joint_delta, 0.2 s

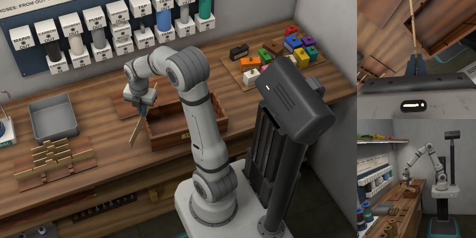R joints 77 14 120 0 45 53, 160 -412 174, 1 0 -100, -77 64 0, 3. Torso joints 442. Base. Camera 404 638 1463, -21 -59 -78, -92 38 -3

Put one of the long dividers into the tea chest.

R561495508493496614497 B500500500
